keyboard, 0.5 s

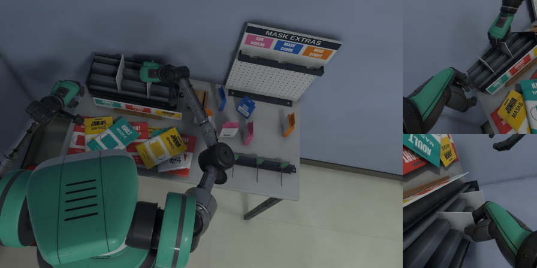R -68 1127 740, -3 83 56, -100 0 -5, 0, tips 15 39 124, 20 54 125, 4 53 125, -12 50 122, -28 50 109. L -310 1053 578, 3 96 27, -28 27 -92, 20, tips 15 -29 124, 21 -64 125, 4 -64 125, -12 -65 122, -28 -67 110. Base. Camera 2043, 12 91 40, 99 -13 0

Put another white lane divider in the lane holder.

R> f3 thumb 0 -18 7 index 0 14 5 middle 0 3 1 ring 0 4 2 little 0 2 0 L> x1
